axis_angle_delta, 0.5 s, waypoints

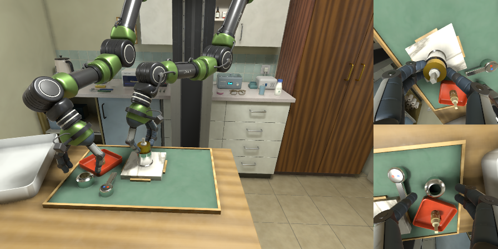R 609 -323 950, 0 -6 -100, 0 -100 6, 74, tips 0 -46 145, 12 45 147, -12 45 147. L 519 -155 981, -7 2 -100, 85 -52 -7, 36, tips 0 27 145, 12 -26 146, -12 -26 146. Base. Camera 1117 4 1343, -90 -2 -43, -3 100 2

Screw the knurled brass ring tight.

right position: 0.0 0.0 0.0; gripper: 7.5; thumb: 0.0 0.0 0.0; index: 0.0 0.0 0.0; middle: 0.0 0.0 0.0
left position: 0.0 -0.1 -0.2; rotation: 0.01 0.01 1.00 24.2; gripper: 4.9; thumb: 0.0 0.7 0.0; index: 0.0 -0.7 0.0; middle: 0.0 -0.7 0.0
base: 0.0 0.0 0.0
